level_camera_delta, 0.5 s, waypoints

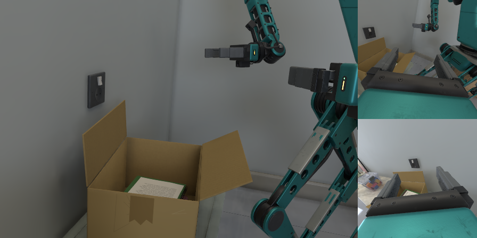R 119 65 1008, -94 7 -32, -32 11 94, 94. L 236 55 502, -16 7 99, 99 -2 16, 94. Camera 811, 2 27 96, 100 -9 0

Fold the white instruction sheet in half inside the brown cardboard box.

R484523471502505488500
